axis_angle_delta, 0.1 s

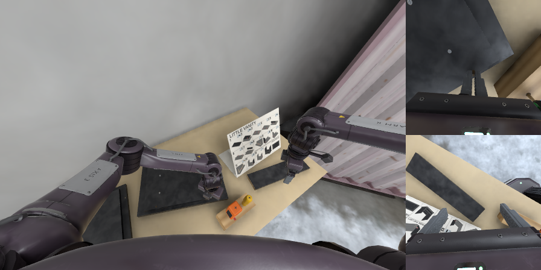R 402 -385 1003, -8 -16 -98, -90 44 0, 110. L 343 -38 832, 0 0 -100, -49 -87 0, 5. Base. Head 0 50. Camera 131 -2 1571, 64 0 -77, 0 -100 0

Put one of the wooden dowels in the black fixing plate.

right position: 0.1 0.0 0.0; rotation: -0.24 -0.96 -0.11 0.1
left position: 0.1 0.1 1.1; rotation: 0.49 -0.10 0.86 0.1; gripper: 2.4
base: 0.0 0.0 0.0
